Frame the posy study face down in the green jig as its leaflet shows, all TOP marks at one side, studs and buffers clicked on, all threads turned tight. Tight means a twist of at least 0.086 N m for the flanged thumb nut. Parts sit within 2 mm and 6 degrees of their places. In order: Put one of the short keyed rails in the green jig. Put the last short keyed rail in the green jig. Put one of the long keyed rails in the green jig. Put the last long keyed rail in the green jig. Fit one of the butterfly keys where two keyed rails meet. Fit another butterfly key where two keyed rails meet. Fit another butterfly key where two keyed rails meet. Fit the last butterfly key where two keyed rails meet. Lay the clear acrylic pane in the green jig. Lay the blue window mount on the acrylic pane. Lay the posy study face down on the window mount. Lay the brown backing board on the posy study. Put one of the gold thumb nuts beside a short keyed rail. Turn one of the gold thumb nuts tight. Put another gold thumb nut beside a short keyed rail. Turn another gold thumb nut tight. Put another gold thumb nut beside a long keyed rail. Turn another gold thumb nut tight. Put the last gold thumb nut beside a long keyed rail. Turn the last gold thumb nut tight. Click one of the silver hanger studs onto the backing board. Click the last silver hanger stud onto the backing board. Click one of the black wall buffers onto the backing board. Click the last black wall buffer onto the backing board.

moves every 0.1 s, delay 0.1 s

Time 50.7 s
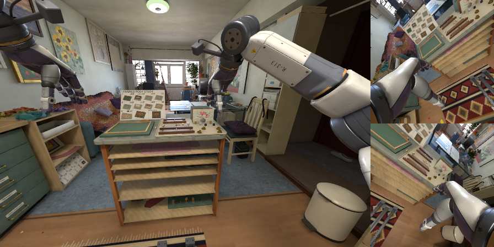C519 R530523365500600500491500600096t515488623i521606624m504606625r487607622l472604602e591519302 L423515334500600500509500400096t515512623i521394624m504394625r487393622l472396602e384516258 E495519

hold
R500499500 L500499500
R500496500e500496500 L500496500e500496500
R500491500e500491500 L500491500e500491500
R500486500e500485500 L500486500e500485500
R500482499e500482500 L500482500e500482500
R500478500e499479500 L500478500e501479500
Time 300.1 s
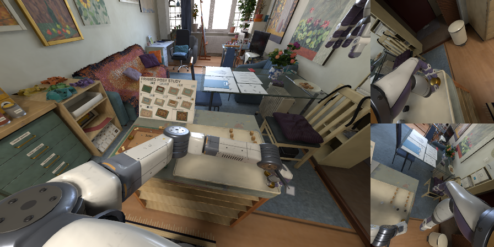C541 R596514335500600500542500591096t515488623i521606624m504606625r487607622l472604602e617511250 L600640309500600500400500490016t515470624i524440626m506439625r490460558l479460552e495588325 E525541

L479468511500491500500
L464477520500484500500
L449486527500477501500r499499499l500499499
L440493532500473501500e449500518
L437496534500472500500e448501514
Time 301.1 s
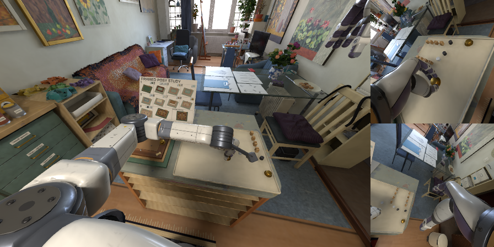C541 R596514335500600500542500591096t515488623i521606624m504606625r487607622l472604602e617511250 L550624336501600500436500423016t515470624i524440626m506439625r490457556l478458551e455583338 E525541

L436496534500471501500e452495496
L436497534500471501500e455495493
L436497535499471501500e457494491
L435497535499471501500e458491490
L435496535500471501500
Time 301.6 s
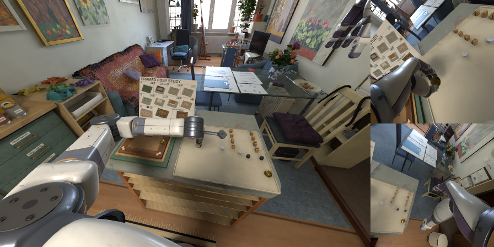C541 R596514335500600500542500591096t515488623i521606624m504606625r487607622l472604602e617511250 L517622354501600499482500402016t515470624i524440626m506439625r490457556l478458551e431581335 E525541

L435496535500471501500
L435496535500471501500
L436497534500472501500t503486496m500505498e471489487
L436496534500471501500t503485496m500506498e472488487
L437496534500471501500t503486496m500505498e476489488
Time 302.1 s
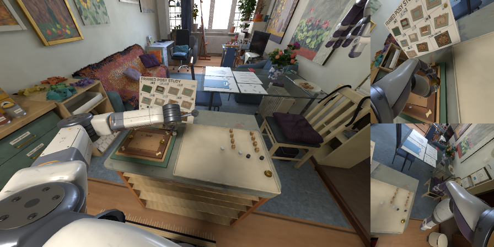C541 R596514335500600500542500591096t515488623i521606624m504606625r487607622l472604602e617511250 L484620371500600499532499405016t515470624i524440626m506439625r490457556l478458551e412576328 E525541

L437496534500472501500t503485496m500506498e482491490
L440498532500473500500e485493491
L446500529501475500500e489495493
L459507522501481501500t502485496
L474513514500488501500
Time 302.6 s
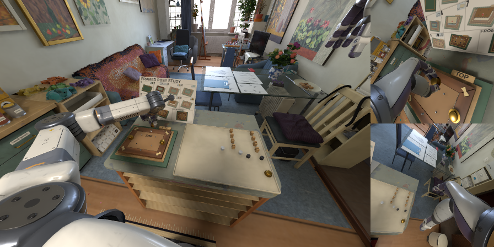C541 R596514335500600500542500591096t515488623i521606624m504606625r487607622l472604602e617511250 L454620387501600500572499430016t516470624i524440626m507439625r490457556l478458551e403572323 E525541

L488515506
L496513502
L499508500
L500503500501499500500
hold
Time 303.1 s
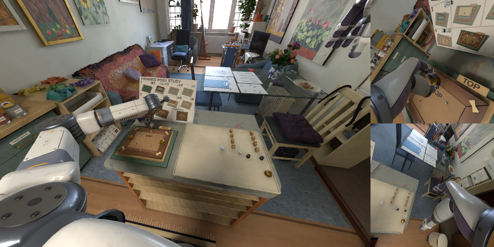C541 R596514335500600500542500591096t515488623i521606624m504606625r487607622l472604602e617511250 L449625390500600499577499436016t516470624i524440626m507439625r490457556l478458551e402573322 E525541

L501500500
hold
hold
hold
L500504500
L500508500
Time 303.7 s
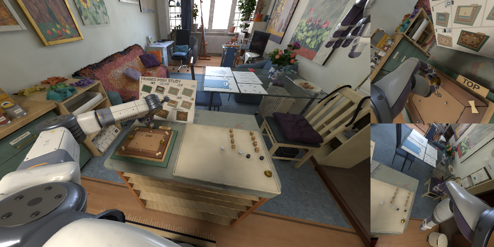C541 R596514335500600500542500591096t515488623i521606624m504606625r487607622l472604602e617511250 L449626390500600500577500436016t516470624i524440626m507439625r490457556l478458551e403573322 E525541

L500513500
L500515501
L500514501
L500511500
L500507499
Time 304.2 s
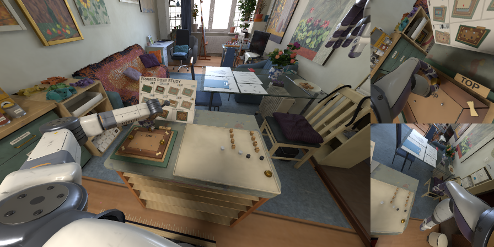C541 R596514335500600500542500591096t515488623i521606624m504606625r487607622l472604602e617511250 L449632390500600500577500436016t516470624i524440626m507439625r490457556l478458551e403575322 E525541

L501503500
L501501500
hold
L500500500t501487497i498508498m499505498
Lt501490497i498507498m499504498
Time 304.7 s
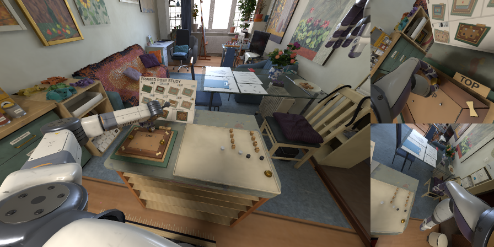C541 R596514335500600500542500591096t515488623i521606624m504606625r487607622l472604602e617511250 L449634390500600500577500436016t515470624i524440626m507439625r490457556l478458551e404576322 E525541

hold
Lt502489497
hold
L500501500
L500504500500501500500
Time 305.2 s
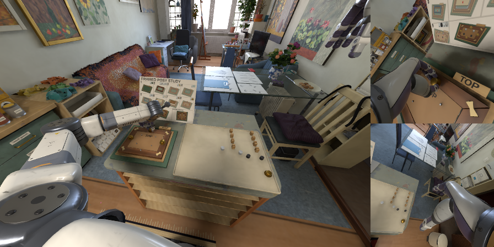C541 R596514335500600500542500591096t515488623i521606624m504606625r487607622l472604602e617511250 L449634390500600500577500436016t515471624i523440626m506439625r490457556l478458551e403576322 E525541

L500504500500511500500
L500502500500524500500
L500501499500540500500
L500501499500551500500
L500501499500555500500t501487496i499508497m500505498
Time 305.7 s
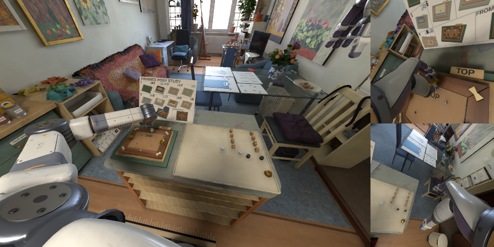C541 R596514335500600500542500591096t515488623i521606624m504606625r487607622l472604602e617511250 L449635390500600500554500416016t515471624i523440626m506439625r490457556l478458551e397574318 E525541

L499501499500553499500t501486496i499509497
L499501500500549499500t501485496i499510497m500506498
L499501500500543499500
L499501500500538500500
L499501500500535500500
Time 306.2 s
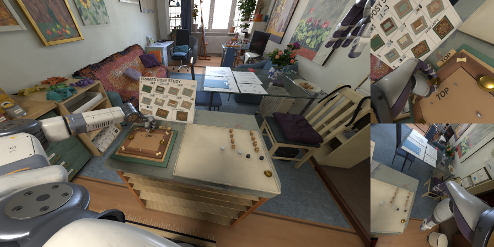C541 R596514335500600500542500591096t515488623i521606624m504606625r487607622l472604602e617511250 L449635390500600500462499408016t515470624i524440626m506439625r490457556l478458551e387566308 E525541

L499501500500534500500e502498503
L499501500500534499500
L499501501499534499500
L499501501499537499500
L499501501499543500500
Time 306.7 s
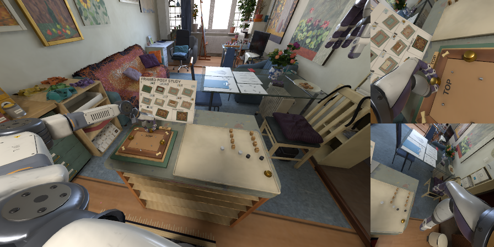C541 R596515335500600500542500591096t515488623i521606624m504606625r487607622l472604602e617511250 L449635390500600500416500446016t515470624i525440626m506439625r490457556l478458551e388567310 E525541

L499501500500548500500
L500501501500554500500
L500501501499557500500e549512538
L500501501499552500500
L500501501499542500500t500489497i498508497m500505498
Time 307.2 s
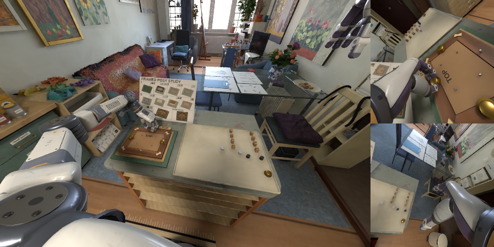C541 R596514335500600500542500591096t515488623i521606624m504606625r487607622l472604602e617511250 L449635390500600501405500532016t516470624i525440626m506439625r490457556l478458551e404574323 E525541

L500501501499525500500t500496499i499503499m500502499
L500500501499510501500t500501500i500499500m500499500
Lt500503500i500497500m500497500
Lt499505500i500496500m500495500
Lt499506500i500491499m500493500r500501502l500501501
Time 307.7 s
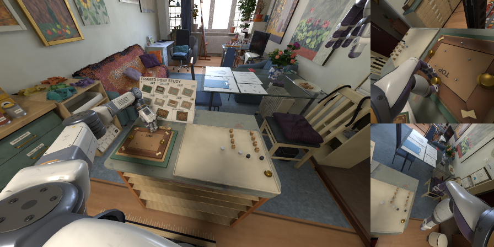C541 R596514335500600500542500591096t515488623i521606624m504606625r487607622l472604602e617511250 L449635390500600500419500559021t516472624i525436626m506436625r490457556l478458551e416575331 E525541

Lt499503500i499493499m500495500r500502506l501502505
L500500500t499500500i499497499m500498500r500502504l500502504
L500500500500499500500i499501500r500501507l501501506
L500500500500487500500t500499500r500501505
L499501499500473500500l501501504
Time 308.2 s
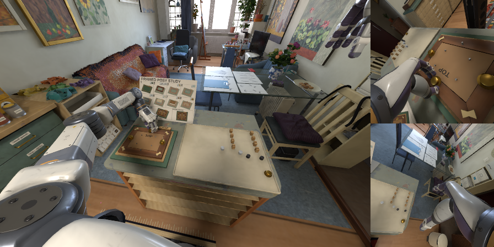C541 R596514335500600500542500591096t515488623i521606624m504606625r487607622l472604602e617511250 L449635391500600500418500557030t515475624i524431625m506431625r490459563l478460557e416575331 E525541

L499500499500458500500r500500502l500500502e456495472
L499499499500447500500r500500501l500500501
L499499499500444499500
L500499499501446499500
L501499499501452499500
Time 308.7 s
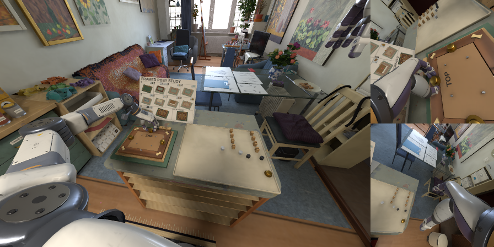C541 R596514335500600500542500591096t515488623i521606624m504606625r487607622l472604602e617511250 L448635390499600499402499480029t515475624i524431625m506431625r490460566l479461559e396572317 E525541

L502499499501459499500
L502500499501463499500
L501500500501465500500
L501500500500466500500
L500500500500466500500
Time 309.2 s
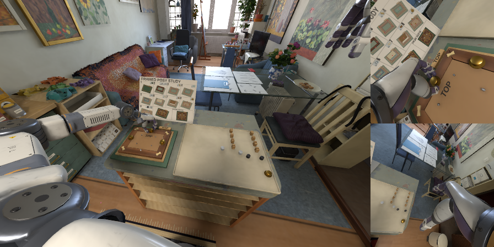C541 R596514335500600500542500591096t515488623i521606624m504606625r487607622l472604602e617511250 L449635390499600500438499421029t515475624i524431625m506431625r490460566l479461559e387566308 E525541

L501500500500467500500
L501499500501464500500
L501499501501457500500e509515508
L500500501500451500500t500495500i500505500m500505500
L500501501500445500500
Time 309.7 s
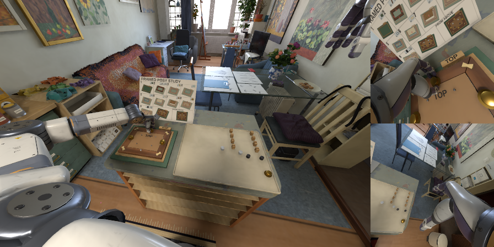C541 R596514335500600500542500591096t515488623i521606624m504606625r487607622l472604602e617511250 L449635390500600500501500400029t515475624i524431625m506431625r490460566l479461559e388568309 E525541

L500500501500443501500t500495500i500505500m500505500
L501500501500449501500t500496500i500505500m500505500
L501501500500460501500t500501500i500505500m500505500
L500501499499477501500t500501500i500506500m500500499e519506514
L500501499499491501500t501494499i500501500m500502499
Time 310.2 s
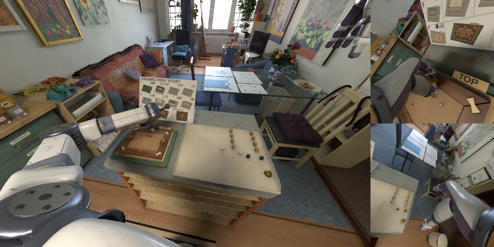C541 R596514335500600500542500591096t515488623i521606624m504606625r487607622l472604602e617511250 L449635390500600501575500433019t514472625i524439626m506437626r490460566l479461559e402580320 E525541

Lt502487497i499502499m500504498r500500498l500500498
Lt502486496i499502498m500505498r500500497l501500497
Lt502488497i499504498
Lt501490497r500500497l501499497
Lr500500497
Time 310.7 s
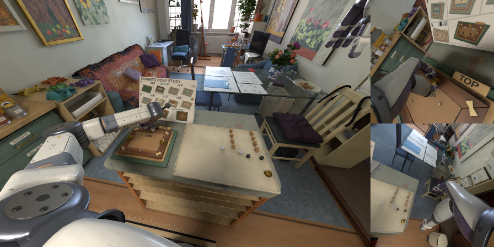C541 R596514335500600500542500591096t515488623i521606624m504606625r487607622l472604602e617511250 L449635390500600500577500436016t515469624i524438625m506438625r490460563l479461557e404579322 E525541

Ll500500498
L499501501r500500497l500500498
hold
Lt501488497r500499497l500499498
Lt501487496i499505498m500505498l500499498
Lt501485496i499506498m500506498
L499500500500507500500r499499499l500499499
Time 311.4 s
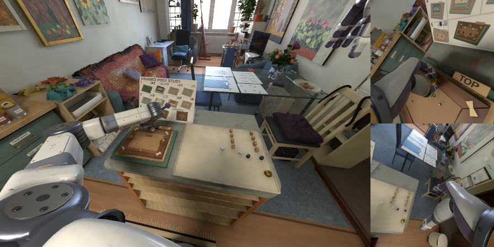C541 R596514335500600500542500591096t515488623i521606624m504606625r487607622l472604602e617511250 L449635390500600500577500436016t515470624i524439625m506438625r490459557l479459552e404579322 E525541

L499500500500521499500
L499501500500537499500r500499499
L499501500500550500500r500499499
L499501500500556500500
L499501500500555499500
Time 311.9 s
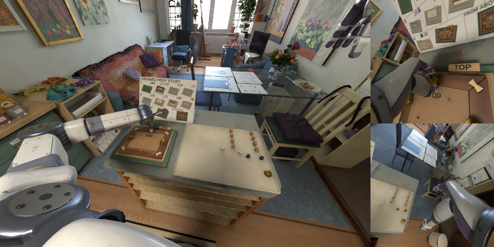C541 R596514335500600500542500591096t515488623i521606624m504606625r487607622l472604602e617511250 L449635390499600499531500405016t515470624i524439625m506438625r490458556l478458551e395575315 E525541

L499501500500551499500
L499501500500544499500e489484490
L499501500500538499500
L499501500500535499500
L499501501500534499500
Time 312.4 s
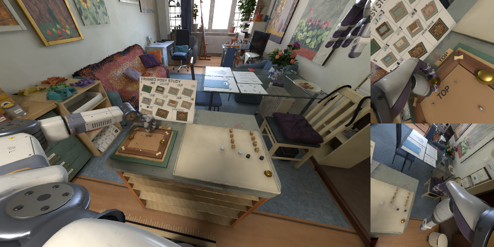C541 R596514335500600500542500591096t515488623i521606624m504606625r487607622l472604602e617511250 L449635390500600499459499409016t516469624i524439625m506438625r490458556l478458551e386566308 E525541

L499501501501535499500
L499501501501535499500
L499501501500536500500t499486496
L499501501500542500500
L500501501500547500500
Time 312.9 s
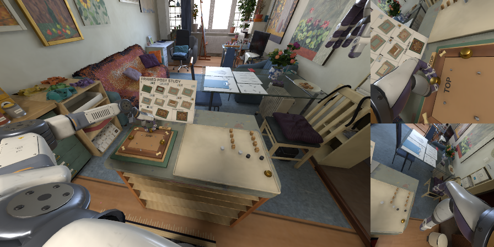C541 R596514335500600500542500591096t515488623i521606624m504606625r487607622l472604602e617511250 L448635390499600500410499455016t516469624i524438625m506438625r490458556l478458551e389569311 E525541

L500501502499553499500
L500501502499557499500
L500501501499553499500t498487496i499508498m500507497e551506537
L501501501500544500500t498488496i499507498
L501500501500529501500t499495499i499503499m500503499
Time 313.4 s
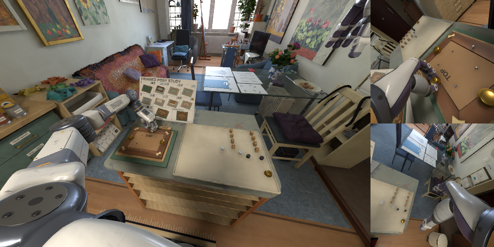C541 R596514335500600500542500591096t515488623i521606624m504606625r487607622l472604602e617511250 L448635390501600500410501543016t515468624i524438625m507437625r490458556l478458551e408576326 E525541

Lt501500500i500499500m499500500
Lt501502500i500497500m500497500
L500500501500501500500t500504500i500495500m500495500
Lt499506500i499494500m500494500r500502502l500501501
Li500496500m500496500r500502506l500500503
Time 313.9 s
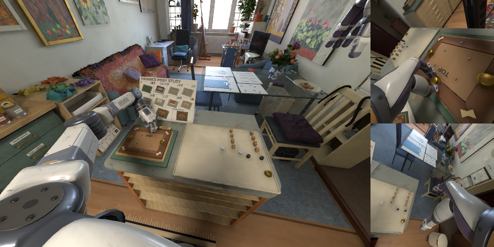C541 R596514335500600500542500591096t515488623i521606624m504606625r487607622l472604602e617511250 L449635391500600500419500559023t516472624i524434625m506433625r490458556l478458551e416576331 E525541

Lt499502500m500499500l500501504
hold
L500500500500490500500r500500502l501503504
L500501500500475500500r500500502l501502503e473498485
L498501499500460500500r500500502l501501503
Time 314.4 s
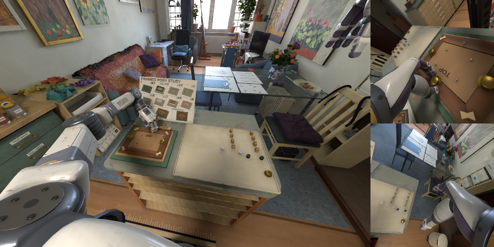C541 R596514335500600500542500591096t515488623i521606624m504606625r487607622l472604602e617511250 L449635391500600500414500551029t515475625i524431625m506431625r490460563l478461557e415576330 E525541

L499500499500449500500r500500502
L499499499500444500500r500500502
L500499499501445499500l500500501
L501499499501451499500r500500501
L502499499501458499500
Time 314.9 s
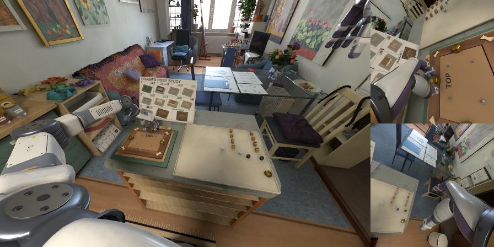C541 R596514335500600500542500591096t515488623i521606624m504606625r487607622l472604602e617511250 L448636390499600499406499466029t515475625i524431625m506431625r490460566l479461559e394572315 E525541

L502500499501464499500
L501500499500466499500
L500500500500466500500
L500500500500466500500
L501500500500466500500
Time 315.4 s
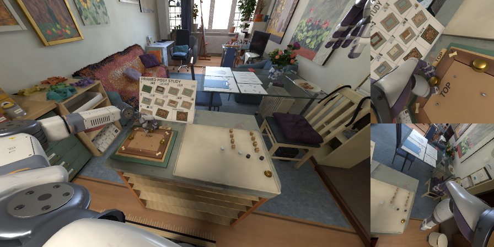C541 R596514335500600500542500591096t515488623i521606624m504606625r487607622l472604602e617511250 L448636390499600499440499420029t515475625i524431625m506431625r490460566l479461559e387566308 E525541

L501500500500463500500
L501500501501456500500e509519507
L500500501501450500500t500495500i499505500m500504500
L500501501500445500500t500494500
L500499502500442501500i500505500m500505500
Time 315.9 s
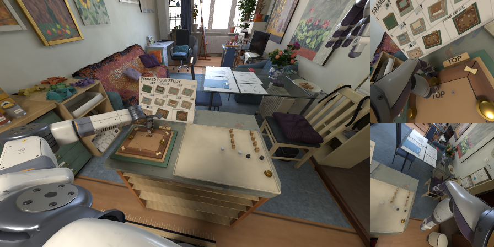C541 R596514335500600500542500591096t515488623i521606624m504606625r487607622l472604602e617511250 L449636390500600499507499400027t515474625i524432625m506432625r490460566l479461559e389572310 E525541

L501500501500448501500t500495500i500505500m500500501
L501500500500458501500t501500500i500505500m500499500
L501500499499475501500i500505500
L500500500499490501500t502495499i500502499m500503499
Lt501489497i499504498m500506498r500500498l500499499
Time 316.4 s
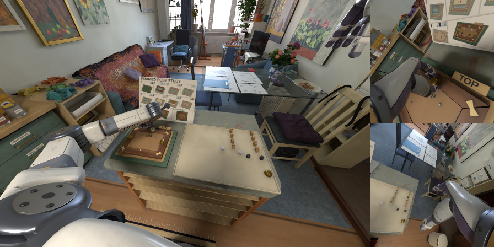C541 R596514335500600500542500591096t515488623i521606624m504606625r487607622l472604602e617511250 L449635390500600501576500435020t515472625i524439626m506434625r490460566l479461559e403583320 E525541

Lr500500497l501500497
Lt500491498m500503499l501500497
Lt500491498i499504499m500504499r500500497l501499497
L500500500499501500500t500489497i499505498r500500497l501500497
L499500499500512500500l500500498
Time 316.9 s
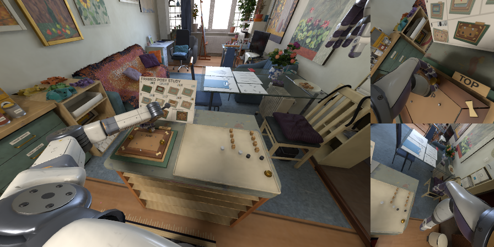C541 R596514335500600500542500591096t515488623i521606624m504606625r487607622l472604602e617511250 L449635390500600500577500436017t515470625i524439625m507436625r490460562l479460556e404583320 E525541

L499500499500527500500r500500497l500500498
L499500499500543500500t501489497i499505499m499505498l500500498
L499500499499553499500t501487497i499506499m499506498r500499497l500499498
L498500499500556499500t501486496
L498500499500554499500t500485496i499507498l500499499e475471480
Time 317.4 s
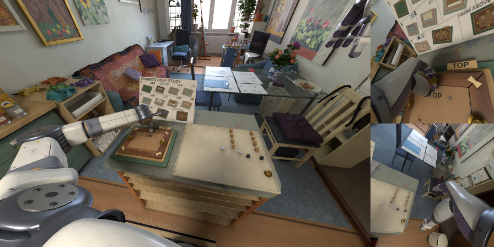C541 R596514335500600500542500591096t515488623i521606624m504606625r487607622l472604602e617511250 L449635390500600499524499403016t516469625i524439625m506437625r490459558l479460552e394577313 E525541

L499501500500549499500m500506497r500499499l500499499
L498501500500542499500m500507497
L498501500501538499500r499499499l500499499
L498500501501536499500
L499500501500535500500
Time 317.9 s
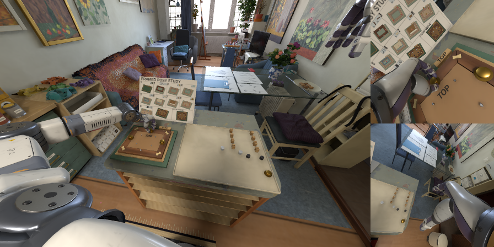C541 R596514335500600500542500591096t515488623i521606624m504606625r487607622l472604602e617511250 L449635390500600499448499414016t516469625i524439625m506437625r490458556l478458551e386568307 E525541

L499500501500535500500
L499500501500536499500
L499500502500541499500
L499500502500547500500
L499500502500553500500t498486496r500499499e536518531
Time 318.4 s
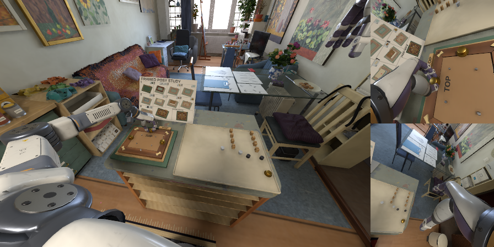C541 R596514335500600500542500591096t515488623i521606624m504606625r487607622l472604602e617511250 L448635390500600499406499465016t516469625i524439625m506437625r490458556l478458551e390572311 E525541

L500501502500557499500
L500501502500556499500
L501500502500547500500e548499534
L501500501500534500500t499492498i499504499m500504499
L501500501500517500500t500499500i500501500m500501500
